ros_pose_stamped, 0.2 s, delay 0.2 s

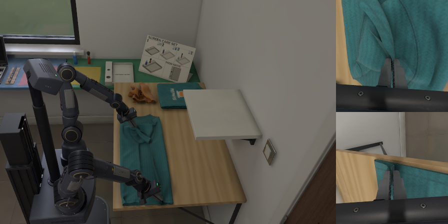R 506 -221 834, 61 -2 -79, -79 2 -61, 4. L 414 295 860, 48 -1 -88, -88 2 -48, 3. Base. Camera 292 -1102 2172, 17 74 -64, 98 -15 9
right_pose: {position: {x: 0.5056, y: -0.2207, z: 0.8338}, orientation: {x: -0.660, y: 0.678, z: -0.233, w: 0.225}}
right_gripper: {position: 0.0042}
left_pose: {position: {x: 0.4141, y: 0.2949, z: 0.8604}, orientation: {x: -0.677, y: 0.692, z: -0.179, w: 0.174}}
left_gripper: {position: 0.0030}
base: {forward: 0.0000, left: 0.0000, turn_left: 0.000}

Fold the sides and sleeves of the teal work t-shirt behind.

right_pose: {position: {x: 0.5040, y: -0.2207, z: 0.8270}, orientation: {x: -0.655, y: 0.674, z: -0.246, w: 0.238}}
right_gripper: {position: 0.0000}
left_pose: {position: {x: 0.4093, y: 0.2945, z: 0.8435}, orientation: {x: -0.675, y: 0.691, z: -0.185, w: 0.181}}
left_gripper: {position: 0.0054}
base: {forward: -0.0002, left: 0.0000, turn_left: 0.000}
